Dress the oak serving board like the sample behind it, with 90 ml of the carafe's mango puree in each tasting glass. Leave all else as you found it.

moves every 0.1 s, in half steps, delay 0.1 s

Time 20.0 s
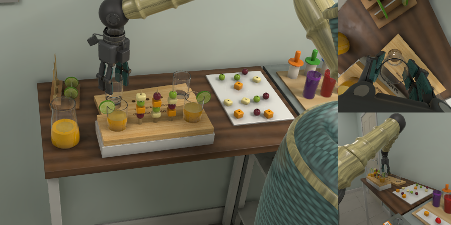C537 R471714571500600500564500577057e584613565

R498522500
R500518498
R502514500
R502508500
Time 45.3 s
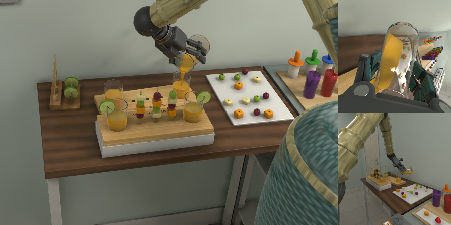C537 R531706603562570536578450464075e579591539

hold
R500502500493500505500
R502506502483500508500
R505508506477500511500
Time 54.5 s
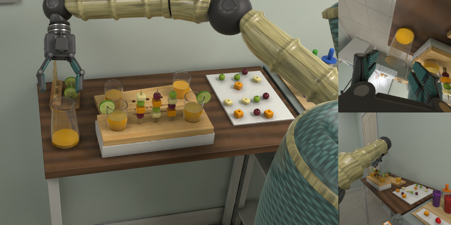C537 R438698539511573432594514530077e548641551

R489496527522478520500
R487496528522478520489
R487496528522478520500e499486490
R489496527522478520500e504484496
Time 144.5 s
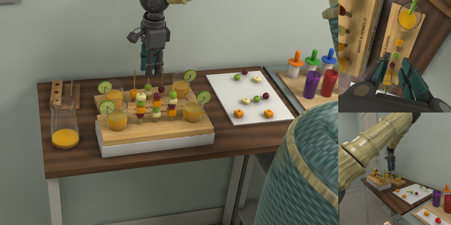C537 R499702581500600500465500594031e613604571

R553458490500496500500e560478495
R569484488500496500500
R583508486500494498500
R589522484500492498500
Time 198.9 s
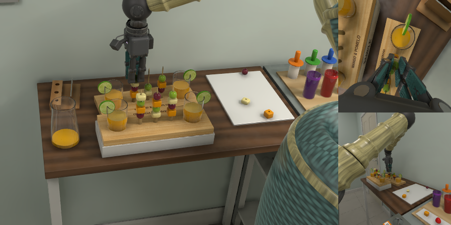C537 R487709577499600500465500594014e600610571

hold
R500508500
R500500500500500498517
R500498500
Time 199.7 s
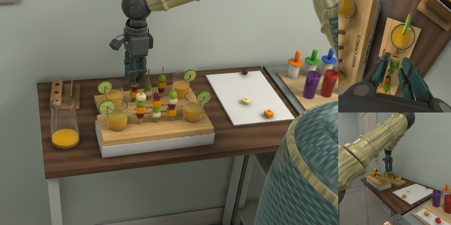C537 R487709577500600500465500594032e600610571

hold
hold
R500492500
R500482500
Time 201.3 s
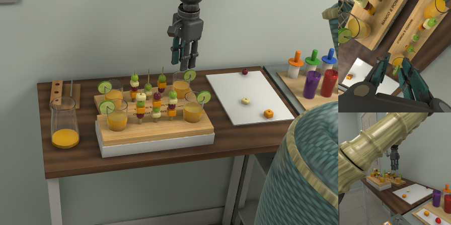C537 R526697582499600500440500580032e642605576

R596534511500480498500e594530511
R596536511500480498500e592534510
R596538511500480498500
R594540509500480498500
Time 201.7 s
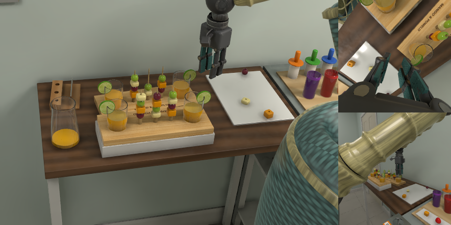C537 R545703585499600500430499571032e663612579

R592538510500480500500
R588538510500480500500e590550498
R575540507500484498500e574550500
R559540505500488498500
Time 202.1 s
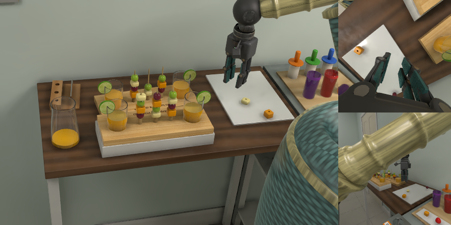C537 R568713588499600500418499558032e684622579

R535536504500492498500
R516528500500496498500
R504520500
R500512500
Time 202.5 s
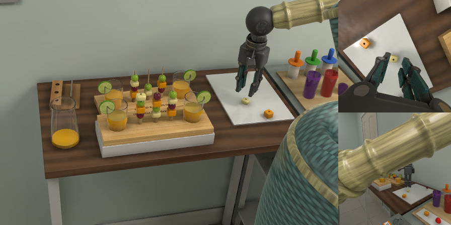C537 R577721589500600500415500552032e692628579

hold
hold
hold
hold
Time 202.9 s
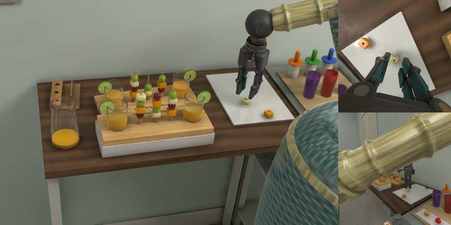C537 R577723589500600500415500552032e692628579

hold
hold
R498500498
hold
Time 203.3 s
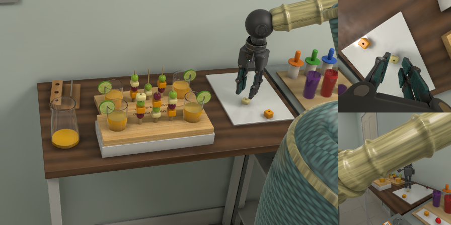C537 R577723589500600500415500552032e692628579

hold
hold
R500506498500502500500
R500516498500504500500
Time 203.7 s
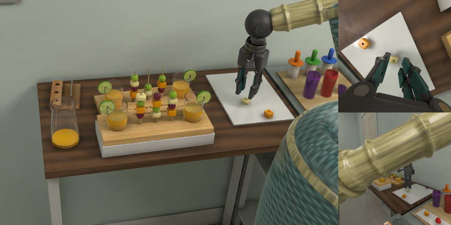C537 R577723589500600500415500552032e692628579

R502528496500504500500
R502536496500504500500
R500532498e495514509
R498520500
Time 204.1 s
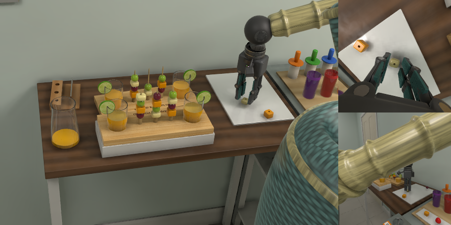C537 R578729588500600500416500555032e690629580

R500510500
hold
hold
R500498498500500500484
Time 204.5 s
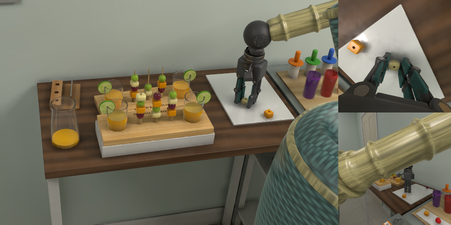C537 R577732588500600500416500555032e690631581

hold
hold
hold
hold
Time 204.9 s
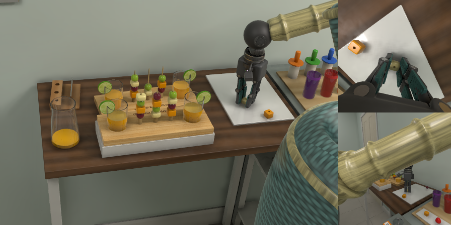C537 R578731588500600500416500555022e690631581

R500500500500500500493
hold
hold
R498492500
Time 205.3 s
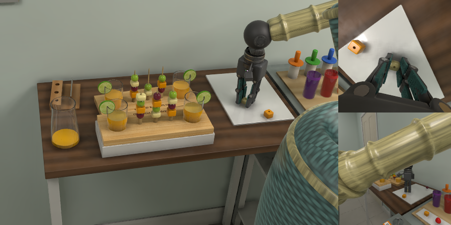C537 R578731588500600500416500555022e690631581

R498482498
R492472497500502500500
R480466498500506500500
R460460499500510500500
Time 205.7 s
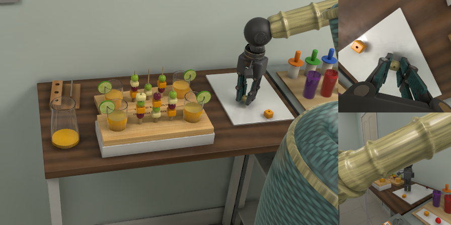C537 R577728588500600500417500555022e690629580

R439458499500514500500e444466504
R421458497502520500500e424462507
R409458496502524500500e412458506
R405458495500524500500
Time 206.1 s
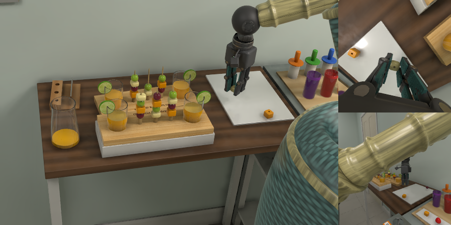C537 R564719588500600500423500564022e678622581

R405456495500524500500
R405456497500524502500
R405456497500524502500e414472492
R405456497500524502500e414476492
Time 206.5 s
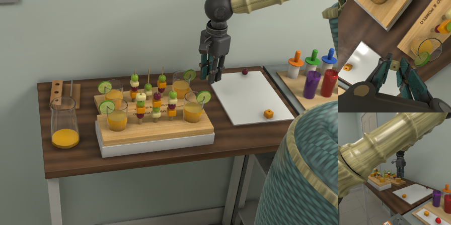C537 R543710587501600500437501577022e657612580

R405456497500524502500e412474486
R405456495500524500500e412476484
R409458494502524500500e415480482
R419464497502520502500
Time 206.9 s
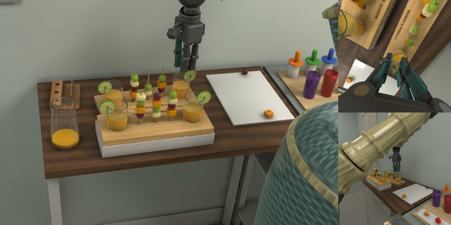C537 R522700586501600499452501588022e637607577

R435472497500516502500
R460482499500512502500
R478490499
R492494499500502500500
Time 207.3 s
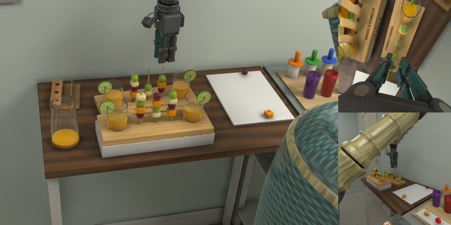C537 R508694585500600500464500593022e624604574

R498498500
hold
hold
hold
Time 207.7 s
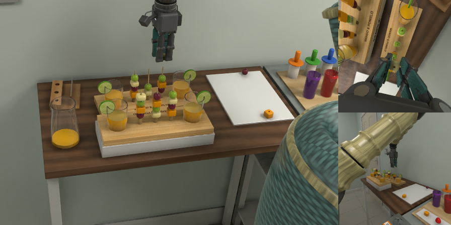C537 R507693585500600500465500594022e622604573

hold
R504510500
R508520499
R506524499
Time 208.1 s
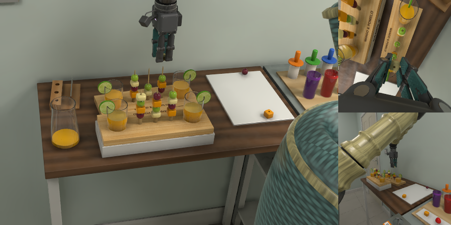C537 R507694585500600500465500594022e622604573

R502522498
R500520498e499512508
R500520498
R500526500
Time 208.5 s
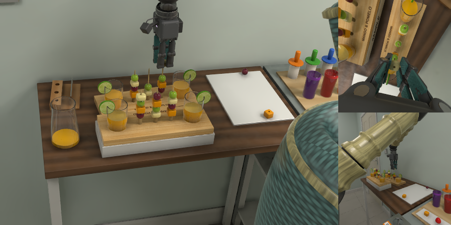C537 R508699585500600500465500594022e622606575

R500532500
R500542498500500500504
R500544500
R500538502
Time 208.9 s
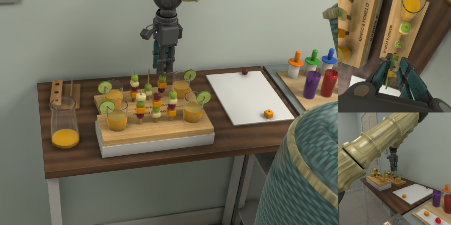C537 R508704585500600500465500594022e621607576

R500528500
R500518500
hold
R500516500
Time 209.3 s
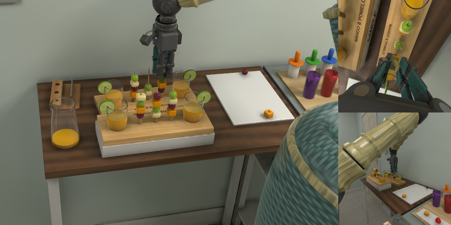C537 R508708585500600500465500594022e620608576

hold
R500514500
R500506500
R500500500500500500510e504504504
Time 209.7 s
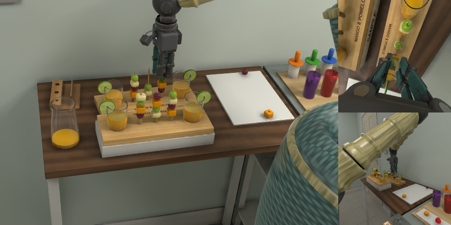C537 R508708585500600500465500594022e620608576

R500498500
hold
hold
R500500498
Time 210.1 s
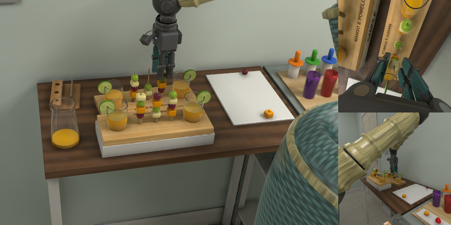C537 R508708585500600500465500594032e621609577

hold
hold
hold
R500492500
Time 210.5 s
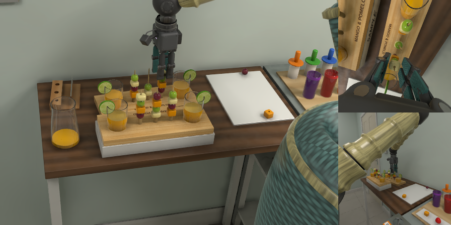C537 R508708585500600500465500594032e621609577

R500480500
R506464497
R516452496
R534452494500498500500
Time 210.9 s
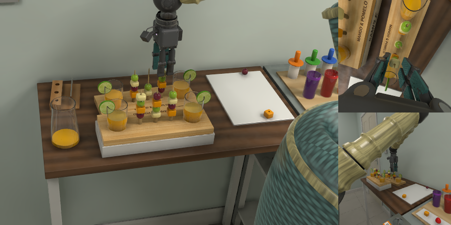C537 R508704585500600500465500594032e622607575

R553464490498496500500e558488499
R573488488498496500500e575496505
R587510486500494498500e583500505
R595524483500494498500e587504504
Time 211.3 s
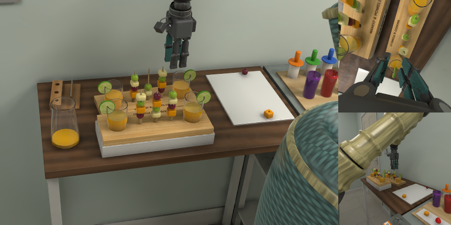C537 R520696583499600500463500593032e635603575

R599530483500494500500e591510504
R599534483500492500500e593514503
R599534483498492498500e591518502
R599534483498494498500e591522500
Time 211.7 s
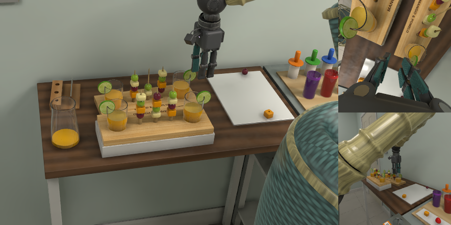C537 R541703580499600501458499591032e655605575

R599532483500494498500e594526497
R599532483500494498500e594530495
R599532483500494498500e596534491
R599534483500494498500e599542489
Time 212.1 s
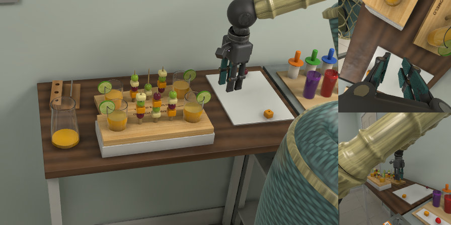C537 R563710576499600500454500589032e677611575

R597532483500494498500
R589530486500494498500
R579528487500494498500
R559524489500496498500
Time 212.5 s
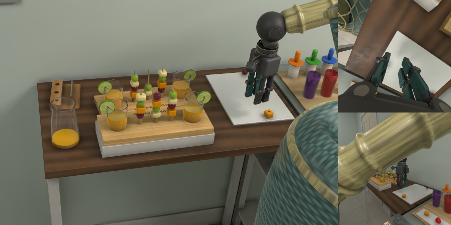C537 R584717573499600500450500586032e699621572

R538520494500498498500e540534493
R516514498e518522500
R506510499e502508502
hold
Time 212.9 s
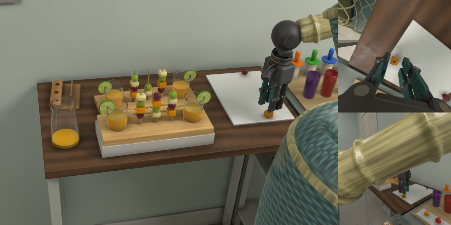C537 R594722571499600500448500585032e709630570

hold
hold
hold
R500508500
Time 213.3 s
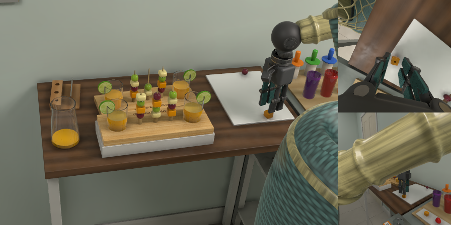C537 R594722571500600500448500585032e709630570

R500518500
R498530500
R498536500
R500532500
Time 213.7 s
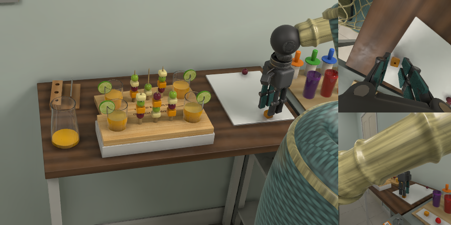C537 R594726571500600500448500585032e708630571

R500520500
R500510500
hold
hold
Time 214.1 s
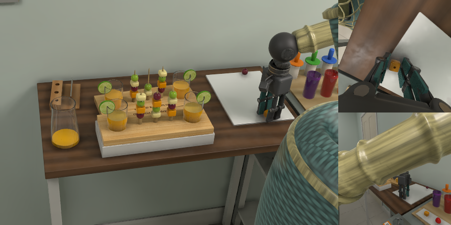C537 R594732572500600500448500585032e706631572

R500498498500498500483
hold
R498498500500500500500
R498500500
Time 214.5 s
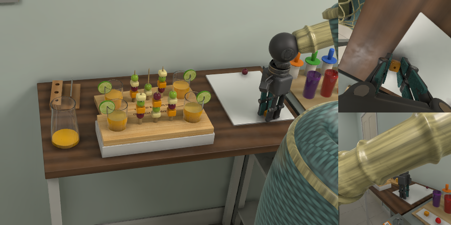C537 R594732571500600500447500585021e707631572

hold
R500500498500500500493
R500500498500500500504
hold
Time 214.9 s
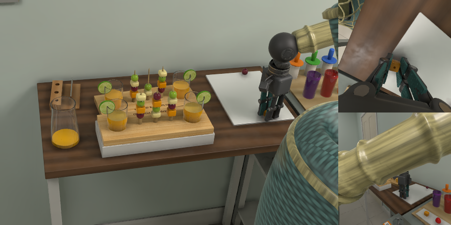C537 R594732571500600500447500585021e706631572

hold
hold
hold
R500490500
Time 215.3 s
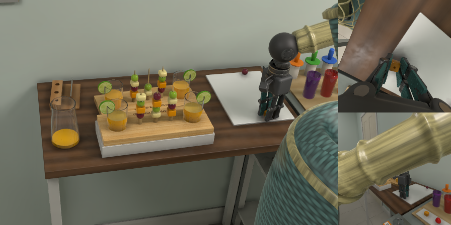C537 R594732571500600500447500585021e707631572

R498480500e506500497
R494466501e504494496
R486456502e493480493
R464452502500502500500e470464499
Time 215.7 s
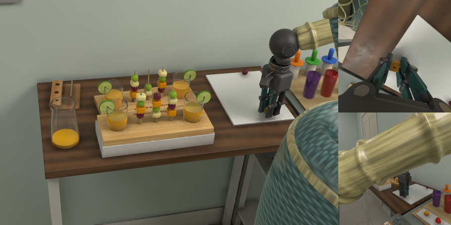C537 R594727572500600500447500585021e707630571

R442454505500504500500e442452507
R421462509500506500500e415444514
R406468509500506500500e399444518
R398472510500506500500e395450518
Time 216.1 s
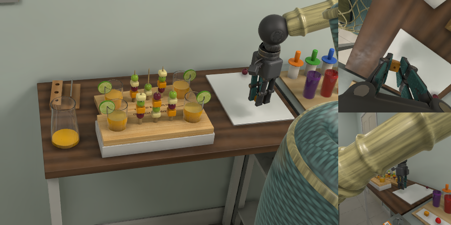C537 R582718573500600500450500586021e695620573

R394472510500506502500e393458514
R395470512500506502500e396464510
R397470512500506502500e400470505
R397470512500506502500e402476503
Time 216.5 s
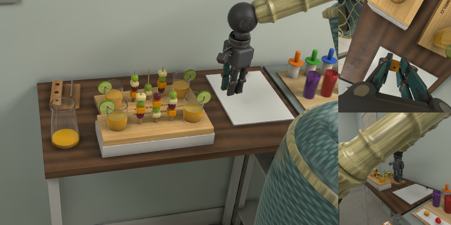C537 R559711575501600499454501589021e671610576

R395470512502506502500e403480501
R394470510502506502500e403484499
R396470510500506502500e407488497
R397470512500506502500e409492494
